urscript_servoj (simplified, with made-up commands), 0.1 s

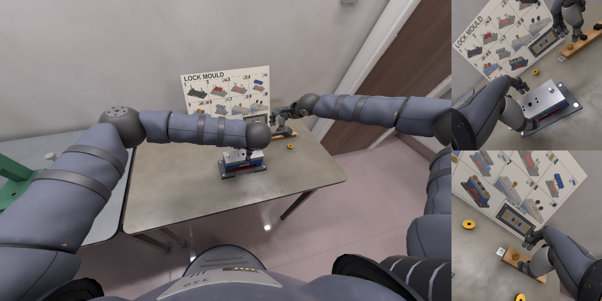R joints 99 50 -119 89 69 -36 44, 646 -279 84, 3 1 -100, 99 17 3, 32, tips 15 23 124, 23 70 125, 7 71 125, -10 40 66, -21 39 60. L joints 86 0 -97 95 50 -93 107, 492 -103 99, -1 -1 -100, -99 -17 1, 69, tips 15 -5 125, 24 -89 125, 7 -89 125, -10 -42 59, -22 -41 53. Torso joints 599. Camera 126 -6 565, 63 -5 -77, -7 -100 0
right: servoj([1.7315, 0.8746, -2.0686, 1.5523, 1.1969, -0.6340, 0.7764])
right: rq_move(170)
right: set_thumb([0.015, 0.023, 0.124])
right: set_index([0.023, 0.070, 0.125])
right: set_middle([0.007, 0.071, 0.125])
right: set_ring([-0.010, 0.040, 0.066])
right: set_little([-0.021, 0.039, 0.060])
left: servoj([1.5006, -0.0004, -1.6954, 1.6595, 0.8782, -1.6209, 1.8615])
left: rq_move(72)
left: set_thumb([0.015, -0.005, 0.125])
left: set_index([0.024, -0.089, 0.125])
left: set_middle([0.007, -0.089, 0.125])
left: set_ring([-0.010, -0.042, 0.059])
left: set_little([-0.022, -0.041, 0.053])
set_torso([0.599])

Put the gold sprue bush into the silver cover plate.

right: servoj([1.7329, 0.8755, -2.0679, 1.5552, 1.1942, -0.6358, 0.7800])
right: rq_move(169)
right: set_ring([-0.010, 0.040, 0.067])
right: set_little([-0.021, 0.040, 0.059])
left: servoj([1.5382, 0.0215, -1.6502, 1.6803, 0.9157, -1.6519, 1.8306])
left: rq_move(77)
left: set_thumb([0.015, -0.006, 0.124])
left: set_index([0.024, -0.088, 0.125])
left: set_middle([0.007, -0.088, 0.125])
left: set_ring([-0.010, -0.041, 0.063])
left: set_little([-0.022, -0.040, 0.056])
